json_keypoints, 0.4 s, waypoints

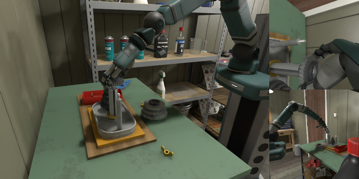R 722 216 986, 41 -31 -86, 59 80 -1, 73, tips 16 4 125, 24 91 126, 6 93 125. Camera 716 764 1176, -11 -92 -38, -99 12 1
{"arm": {"points": [673.6, 253.1, 1089.5, 695.0, 178.5, 986.9, 749.9, 253.1, 985.9], "thumb": [15.8, 4.1, 124.6], "index": [23.8, 90.9, 125.5], "middle": [6.5, 92.7, 125.4]}}

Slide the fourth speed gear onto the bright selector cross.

{"arm": {"points": [673.2, 253.0, 1018.8, 699.3, 184.1, 916.4, 745.3, 246.9, 915.5], "thumb": [15.5, 30.1, 122.6], "index": [22.7, 77.5, 125.7], "middle": [6.2, 79.1, 124.2]}}
